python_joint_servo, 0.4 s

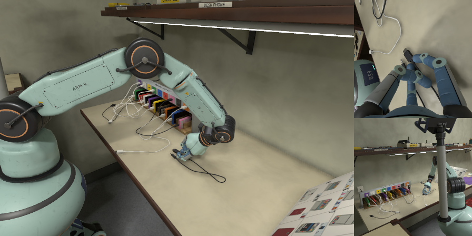R joints 29 55 79 33 78 25, 448 -125 11, -20 67 -71, 20 -68 -70, 20, tips 0 29 103, 13 0 144, -12 1 143. Torso joints 287. Base. Camera 7 -655 536, 55 70 -46, 79 -62 1
arm.servo_j([0.508, 0.962, 1.374, 0.579, 1.367, 0.438])
arm.gripper.move(0.020)
arm.move_thumb(0.000, 0.029, 0.103)
arm.move_index(0.013, 0.000, 0.144)
arm.move_middle(-0.012, 0.001, 0.143)
torso.move(0.287)
base.move(0.000, 0.000, 0.000)

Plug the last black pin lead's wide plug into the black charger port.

arm.servo_j([0.503, 0.974, 1.374, 0.581, 1.354, 0.437])
arm.gripper.move(0.014)
arm.move_thumb(0.000, 0.030, 0.103)
arm.move_index(-0.007, 0.004, 0.138)
arm.move_middle(0.006, 0.003, 0.139)
